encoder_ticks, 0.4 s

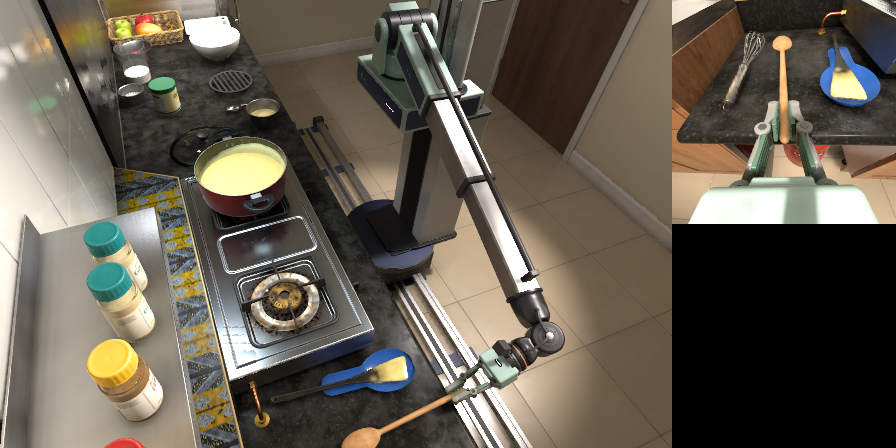R joints -83 73 244 271 -76 -76 -75, 379 940 48, 95 5 -29, 5 -100 -3, 11. Torso joints 704. Base. Camera 774 1197 996, -26 -63 -73, -93 37 1
1102,2883,244,271,1181,1185,1198,11,704,0,0,2048

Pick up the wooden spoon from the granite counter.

1100,2874,232,259,1150,1244,1410,6,704,0,0,2048
